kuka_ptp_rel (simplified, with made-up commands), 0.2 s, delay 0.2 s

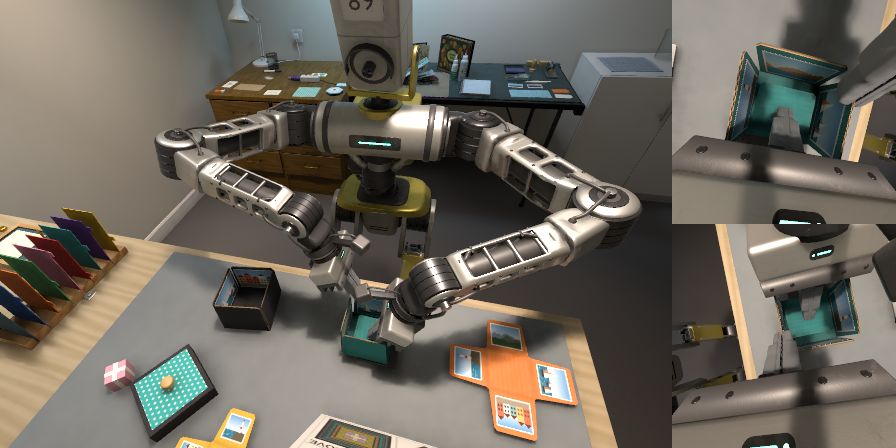R joints 103 29 -103 108 104 -53 -14, 402 23 93, 3 47 -88, 100 -1 3, 1. L joints 91 39 -98 100 103 -61 -33, 450 64 38, 0 -42 -91, -100 0 0, 0. Torso joints 370. Base. Camera 771 114 634, -70 -24 -68, -26 96 -7

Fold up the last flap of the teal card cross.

R: PTP_REL {A1 0.12, A2 -0.04, A3 -0.04, A4 0.02, A5 0.02, A6 -0.17, A7 0.15}
R: GRIP(13.8)
